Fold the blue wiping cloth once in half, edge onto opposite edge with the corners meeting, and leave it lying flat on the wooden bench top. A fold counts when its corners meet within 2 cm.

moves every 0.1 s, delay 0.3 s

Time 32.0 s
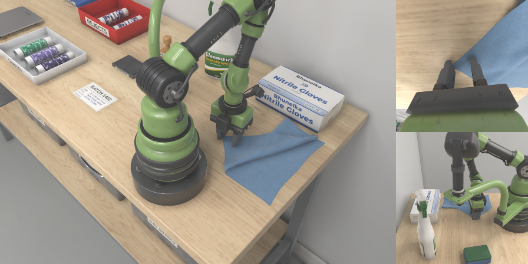C545 R517668417500600500582500443034

R507502495500500500490
R507502495500500500490
R507502495500500500494
R506502495500501500495
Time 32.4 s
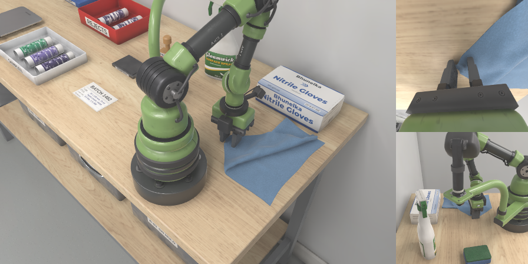C545 R518668417500600500583500444021

R505501496
hold
R502501499
hold
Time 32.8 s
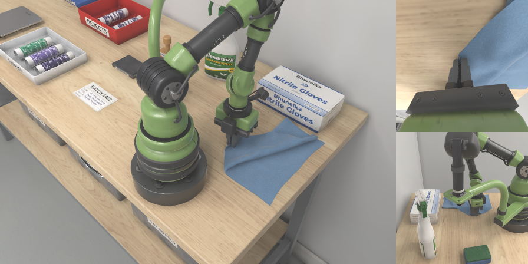C545 R520668415500600500583500444003

hold
R503483496500507500500
R505466491500514500500
R508454483500521500500
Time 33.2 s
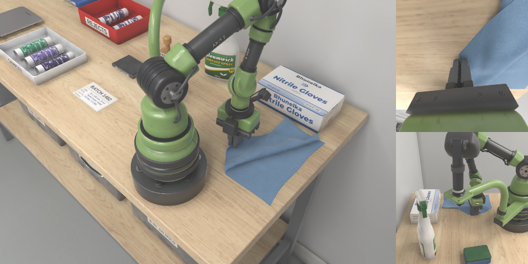C545 R521668414500600500582500443003

R511454475499523500500
R513459468499524501500
R515464463500524501500
R517473458500524500500
